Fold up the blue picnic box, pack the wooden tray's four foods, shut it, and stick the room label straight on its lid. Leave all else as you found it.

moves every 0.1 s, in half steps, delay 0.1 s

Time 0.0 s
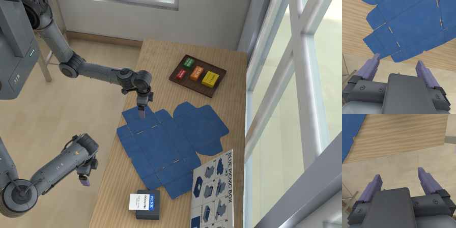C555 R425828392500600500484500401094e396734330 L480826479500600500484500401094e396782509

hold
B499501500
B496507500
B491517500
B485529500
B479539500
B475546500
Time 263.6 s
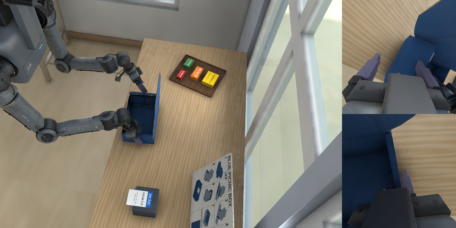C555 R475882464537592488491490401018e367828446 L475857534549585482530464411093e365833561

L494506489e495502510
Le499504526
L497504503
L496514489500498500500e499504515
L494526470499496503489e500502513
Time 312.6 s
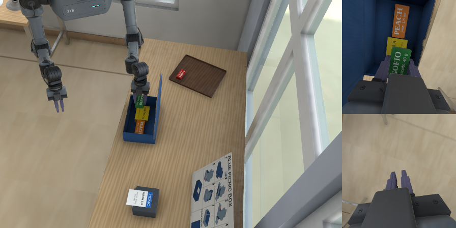C555 R368855494502593463405490469015e328835590 L473856509498598479401500512044e459829606

L499504396500496500500
L501512402
L501534430500498500500
L499558462
L500574489
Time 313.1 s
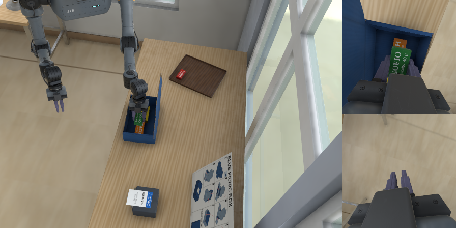C555 R368855494502593463405490469015e328835590 L472861485498598480401500510044e454816583

L502574499
L503558501
L503538501498500501509
L502520499
hold
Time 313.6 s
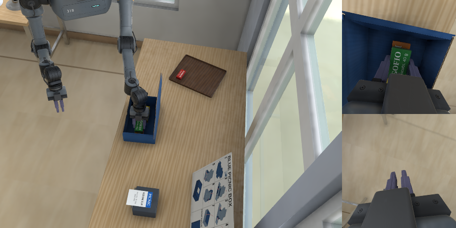C555 R368855494502593463405490469015e328835590 L473876484497598479400500510044e451815582

hold
hold
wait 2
Le508504504
Le514508510
Le517508511
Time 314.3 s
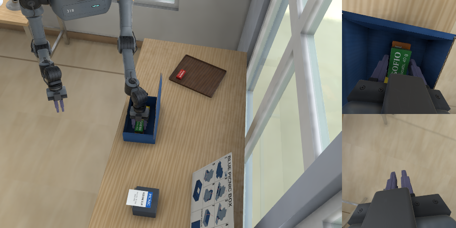C555 R368855494502593463405490469015e328835590 L472876484498598479401500510053e453816582

hold
L500494500e515506507
L500462500
L503428503
L500414511500498500500
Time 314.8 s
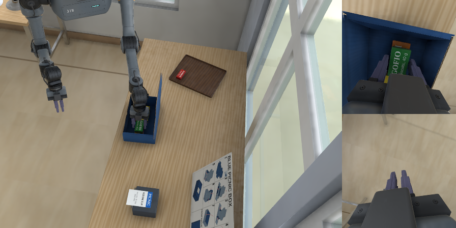C555 R368855494502593463405490469015e328835590 L473873484498598479400500510053e456817584

L499422528500496500500
L502452561497492499500
L504482590497490499500
L503498605496488499500
L503500605496488499500
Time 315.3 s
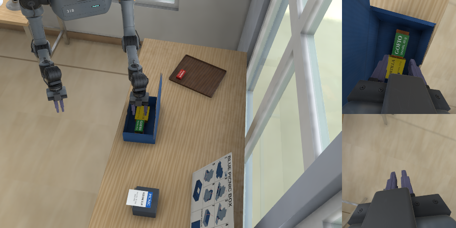C555 R368855494502593463405490469015e328835590 L473856496500597477400501505053e456825595

L502500603496488501500
L504498602496488501500
L505500604497488499500
L505500604497488499500
L509500603497486499500
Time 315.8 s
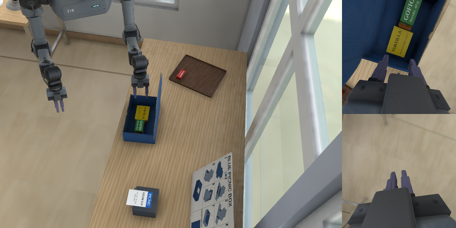C555 R368855494502593463405490469015e328835590 L474855525503596473400501493053e454834622

L514500601497484499500
L525502600498480501500
L536504596498476501539
L550508588501472502500
L561510582501468502500
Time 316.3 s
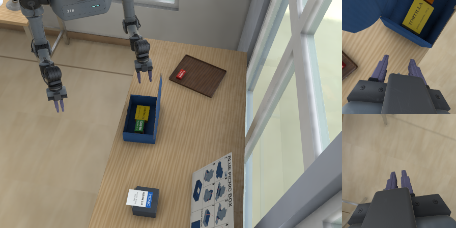C555 R368855494502593463405490469015e328835590 L479856552508595471403501476053e452835649

L569510569501464502500
L574512561503464503500
L578512553505464502500
L579512549505464502500
L582512545505464502500
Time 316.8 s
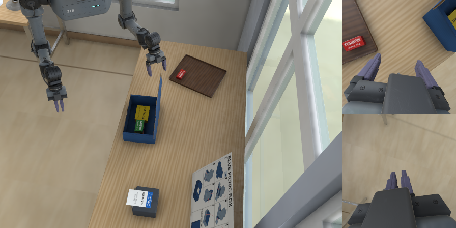C555 R368855494502593463405490469015e328835590 L498859571514596476416499446092e445833657

L579514544505462502500
L579512544503462503500
L579512544503464503500
L579514544505464502500
L574512542505466502500
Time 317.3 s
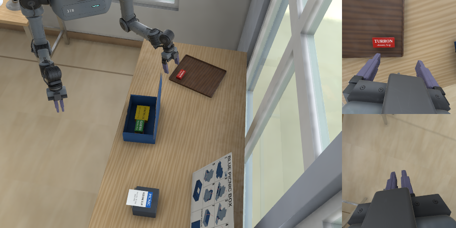C555 R368855494502593463405490469015e328835590 L520862584517597485439499420092e449835652

L545506526503478501500
L513502508
hold
hold
L509522497500502500500
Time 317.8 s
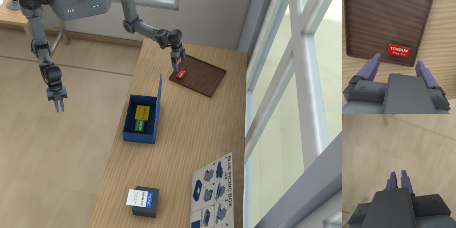C555 R368855494502593463405490469015e328835590 L530864589518598490454500411092e455835650

L519544493
L516550490500502500500
L508546493
L504544499
L503544501499500498497
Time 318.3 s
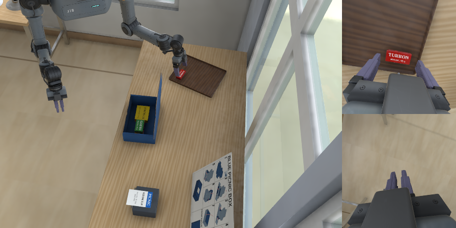C555 R368855494502593463405490469015e328835590 L533874588518598490452500412092e452836644

L500538500
L499528498
L500514500500500500497
L500504500
L500500500502502499497
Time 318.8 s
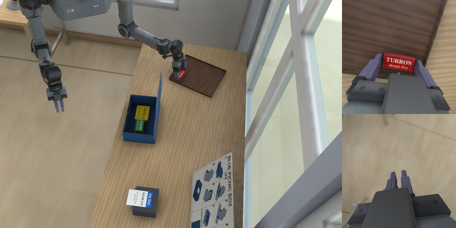C555 R368855494502593463405490469015e328835590 L533882588518598490453500412085e447836640

hold
L501500502500500500497
L500500500
L499500498500500500497
hold
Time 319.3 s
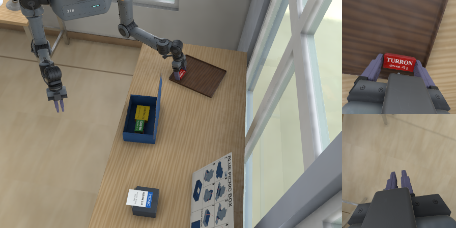C555 R368855494502593463405490469015e328835590 L533883588519598490452500412079e448836641

L501500502500500500497
hold
L500500500500500500497
hold
hold
L500496500500500500497
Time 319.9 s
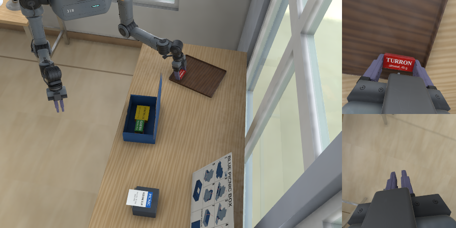C555 R368855494502593463405490469015e328835590 L533882588519598490452500412074e448836641

L500476500
L500452500
L502442499
L502446499
L500468500
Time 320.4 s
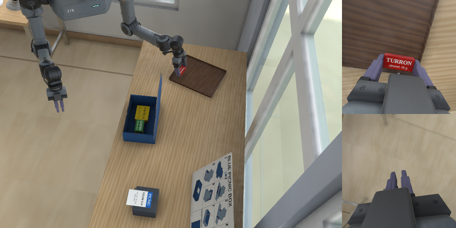C555 R368855494502593463405490469015e328835590 L533872588519598490452500412074e452836644

hold
hold
L500500500
L497496497
L476480485495512491500
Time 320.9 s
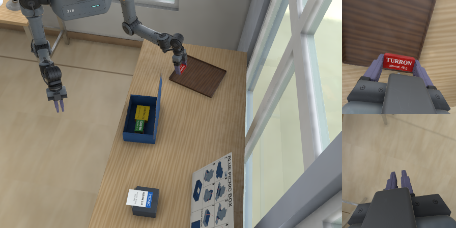C555 R368855494502593463405490469015e328835590 L533870588519598490452500412074e453835646

L452462472492524484500
L435458466493530481500
L432458463493532481500
L428464460492534484500
L421472456493534487500e498486549
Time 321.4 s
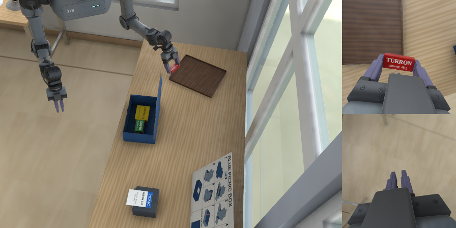C555 R368855494502593463405490469015e328835590 L518860580529593478432504426074e448834656

L414482454495536493500e508488540
L411488453497538497500e510490528
L411490451497538499500e514494514
L411492447497538499500e518500502
L416494436500536500500e520508478
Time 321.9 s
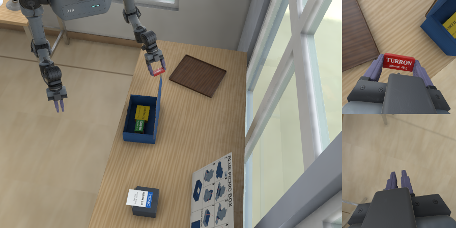C555 R368855494502593463405490469015e328835590 L494856567525591466412506454074e452830667

L425494427503536501500e516516448
L438496414505536502500
L450498405508532504500
L465500402510528505500
L480500401513524506500
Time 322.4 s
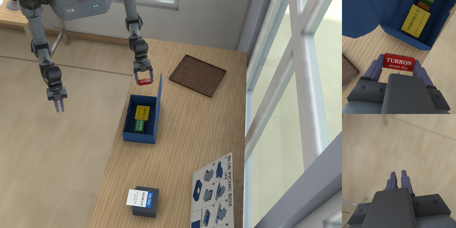C555 R368855494502593463405490469015e328835590 L477855545512593464401506484074e456834651

L490500400513522506500
L498502397513520506500
L501506400515518505500
L499512407514518504500
L500536434510512503500
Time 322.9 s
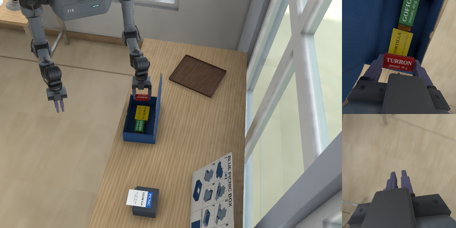C555 R368855494502593463405490469015e328835590 L475857515500597477400501507074e454831611

L501560466505506502500
L499574492
L500574500
L501558502
L501538502497500499509
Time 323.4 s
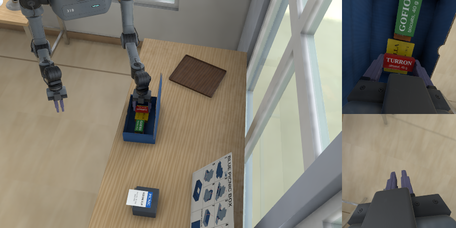C555 R368855494502593463405490469015e328835590 L475873510498598480400500509074e453830607

L503518501
L500504500500500500500
L500500500
hold
hold
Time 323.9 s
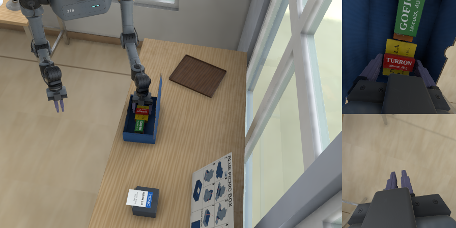C555 R368855494502593463405490469015e328835590 L475876510498598479400500509083e452831608

hold
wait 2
L500462500
L501424502500500500497
L504412505497498499500
L504422518496494499500
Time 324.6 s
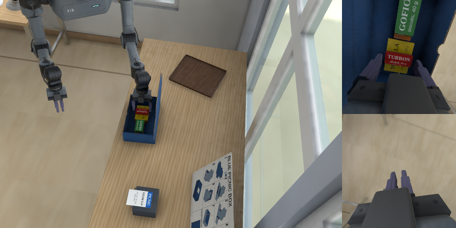C555 R368855494502593463405490469015e328835590 L475868510498598479400500509083e453831608

L510448547489484500500
L516474575482476498500
L519490589479472495497
L519494591479472495500
L520496586477472495500
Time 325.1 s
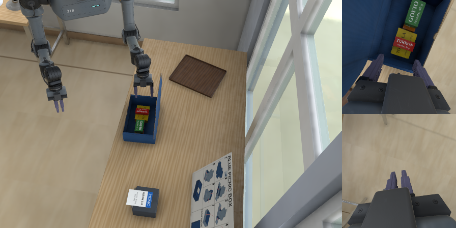C555 R368855494502593463405490469015e328835590 L478856525505594467400503493076e453835625

L520496586477472495500
L519496589480472497500
L519496583480474497500
L514496550487484498500
hold
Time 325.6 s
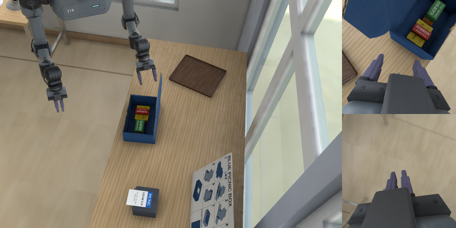C555 R368855494503593463405490469015e328835590 L484854549519585451406502466076e449833658

hold
hold
hold
L499502503
B500498502
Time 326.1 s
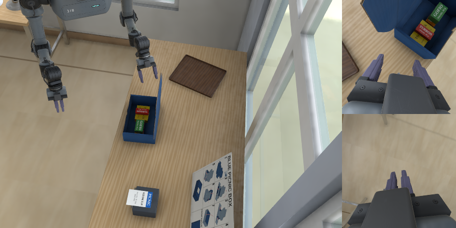C555 R368855494502593463405490469015e328835590 L484854551521584450407502464076e447832660

B501493508
B501485517
B502477526
B503470534
B504464542
